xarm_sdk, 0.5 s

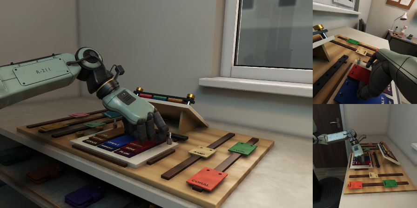R 473 -298 40, 33 -13 -93, -31 -95 2, 33, tips 20 21 133, 21 92 133, 8 53 81, -13 50 71. Camera -167 -533 277, 93 31 -20, 32 -95 3
arm.set_servo_cartesian([472.8, -298.4, 39.5, 178.5, -21.1, -17.7])
arm.set_gripper_position(241)
arm.move_thumb(20.4, 20.7, 133.2)
arm.move_index(21.1, 92.2, 133.5)
arm.move_middle(8.2, 52.7, 80.6)
arm.move_ring(-13.2, 49.9, 71.3)

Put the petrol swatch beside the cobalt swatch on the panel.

arm.set_servo_cartesian([492.2, -278.3, 67.4, 178.8, -21.2, -17.8])
arm.set_gripper_position(261)
arm.move_thumb(20.0, 18.3, 135.5)
arm.move_index(20.3, 93.5, 136.3)
arm.move_middle(8.2, 52.5, 89.2)
arm.move_ring(-13.2, 48.6, 79.5)
